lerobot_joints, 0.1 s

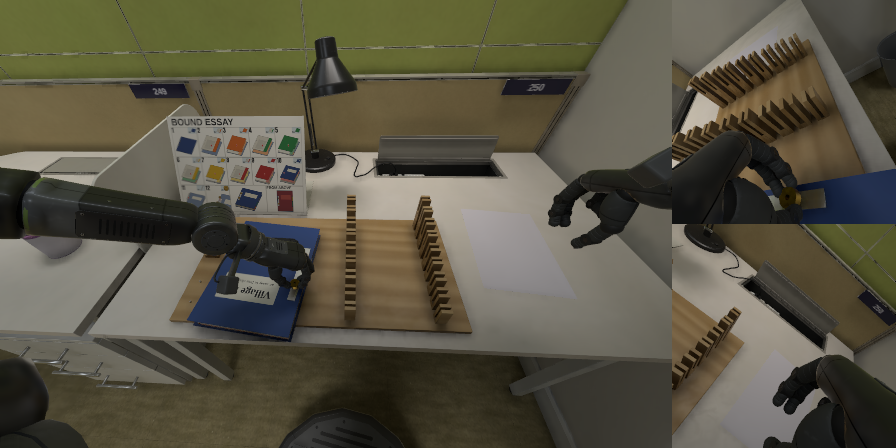R joints 71 60 -34 119 70 -96 35, 466 -280 264, 0 0 -100, 99 17 0, 30, tips 15 25 124, 24 69 125, 7 69 126, -10 40 66, -21 39 59. L joints 126 59 -144 124 96 -22 -13, 391 188 65, 0 1 -100, -43 90 0, 13, tips 16 -32 124, 23 -61 125, 6 -61 124, -10 -43 56, -22 -42 51. Torso joints 220. Base. Head 13 40. Camera 130 18 558, 67 17 -72, 22 -98 -3
{"right_j1.pos": 70.8, "right_j2.pos": 60.3, "right_j3.pos": -34.3, "right_j4.pos": 119.1, "right_j5.pos": 70.2, "right_j6.pos": -95.9, "right_j7.pos": 35.4, "right_grip.pos": 31, "right_thumb_x.pos": 14.8, "right_thumb_y.pos": 24.6, "right_thumb_z.pos": 124.2, "right_index_x.pos": 23.8, "right_index_y.pos": 69.2, "right_index_z.pos": 125.5, "right_middle_x.pos": 6.6, "right_middle_y.pos": 69.2, "right_middle_z.pos": 125.5, "right_ring_x.pos": -9.8, "right_ring_y.pos": 40.4, "right_ring_z.pos": 66.0, "right_little_x.pos": -21.5, "right_little_y.pos": 38.9, "right_little_z.pos": 59.5, "left_j1.pos": 125.7, "left_j2.pos": 58.8, "left_j3.pos": -143.9, "left_j4.pos": 123.5, "left_j5.pos": 95.9, "left_j6.pos": -22.1, "left_j7.pos": -12.9, "left_grip.pos": 14, "left_thumb_x.pos": 16.1, "left_thumb_y.pos": -32.4, "left_thumb_z.pos": 123.8, "left_index_x.pos": 23.5, "left_index_y.pos": -61.1, "left_index_z.pos": 124.7, "left_middle_x.pos": 5.7, "left_middle_y.pos": -60.6, "left_middle_z.pos": 123.9, "left_ring_x.pos": -10.1, "left_ring_y.pos": -43.3, "left_ring_z.pos": 55.8, "left_little_x.pos": -21.8, "left_little_y.pos": -42.0, "left_little_z.pos": 51.1, "t1.pos": 220.3, "forward.pos": 0.0, "left.pos": 0.0, "turn_left.pos": 0.0, "pan.pos": 12.7, "tilt.pos": 39.7}

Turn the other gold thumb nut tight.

{"right_j1.pos": 70.2, "right_j2.pos": 60.2, "right_j3.pos": -34.0, "right_j4.pos": 119.1, "right_j5.pos": 69.9, "right_j6.pos": -95.8, "right_j7.pos": 35.3, "right_grip.pos": 31, "right_thumb_x.pos": 14.9, "right_thumb_y.pos": 24.9, "right_thumb_z.pos": 124.2, "right_index_x.pos": 23.8, "right_index_y.pos": 68.7, "right_index_z.pos": 125.4, "right_middle_x.pos": 6.6, "right_middle_y.pos": 68.4, "right_middle_z.pos": 125.5, "right_ring_x.pos": -9.8, "right_ring_y.pos": 40.4, "right_ring_z.pos": 66.1, "right_little_x.pos": -21.3, "right_little_y.pos": 38.9, "right_little_z.pos": 59.5, "left_j1.pos": 116.6, "left_j2.pos": 61.1, "left_j3.pos": -132.3, "left_j4.pos": 119.0, "left_j5.pos": 110.1, "left_j6.pos": -31.2, "left_j7.pos": -36.8, "left_grip.pos": 0, "left_thumb_x.pos": 15.1, "left_thumb_y.pos": -44.0, "left_thumb_z.pos": 120.1, "left_index_x.pos": 22.6, "left_index_y.pos": -56.3, "left_index_z.pos": 123.5, "left_middle_x.pos": 5.8, "left_middle_y.pos": -57.2, "left_middle_z.pos": 122.5, "left_ring_x.pos": -10.2, "left_ring_y.pos": -43.0, "left_ring_z.pos": 55.8, "left_little_x.pos": -21.5, "left_little_y.pos": -42.0, "left_little_z.pos": 51.1, "t1.pos": 222.2, "forward.pos": 0.0, "left.pos": -0.1, "turn_left.pos": 0.0, "pan.pos": 12.8, "tilt.pos": 39.8}
